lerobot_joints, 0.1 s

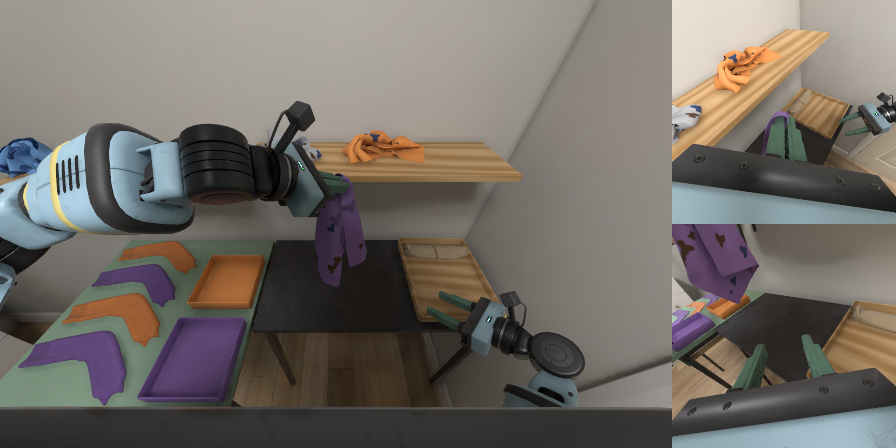R joints 2 -5 30 120 66 -83 -64, 389 -252 164, 67 65 -34, 69 -72 -1, 50. L joints 99 37 -75 124 54 -55 27, 459 -7 461, 59 -66 -47, -81 -48 -33, 2. Torso joints 507. Base. Head 0 42. Camera 111 0 679, 74 0 -67, 0 -100 0
{"right_j1.pos": 1.6, "right_j2.pos": -4.8, "right_j3.pos": 29.6, "right_j4.pos": 120.2, "right_j5.pos": 65.6, "right_j6.pos": -83.1, "right_j7.pos": -64.3, "right_grip.pos": 45, "left_j1.pos": 98.8, "left_j2.pos": 37.0, "left_j3.pos": -75.3, "left_j4.pos": 124.4, "left_j5.pos": 54.0, "left_j6.pos": -55.3, "left_j7.pos": 27.0, "left_grip.pos": 2, "t1.pos": 507.2, "forward.pos": 0.0, "left.pos": 0.0, "turn_left.pos": 0.0, "pan.pos": 0.0, "tilt.pos": 42.0}

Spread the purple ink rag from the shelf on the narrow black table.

{"right_j1.pos": 1.6, "right_j2.pos": -4.7, "right_j3.pos": 29.6, "right_j4.pos": 120.2, "right_j5.pos": 65.6, "right_j6.pos": -83.1, "right_j7.pos": -64.3, "right_grip.pos": 45, "left_j1.pos": 98.8, "left_j2.pos": 37.0, "left_j3.pos": -75.3, "left_j4.pos": 124.4, "left_j5.pos": 53.9, "left_j6.pos": -55.4, "left_j7.pos": 27.0, "left_grip.pos": 3, "t1.pos": 507.1, "forward.pos": -0.1, "left.pos": 0.0, "turn_left.pos": 0.0, "pan.pos": 0.0, "tilt.pos": 42.0}
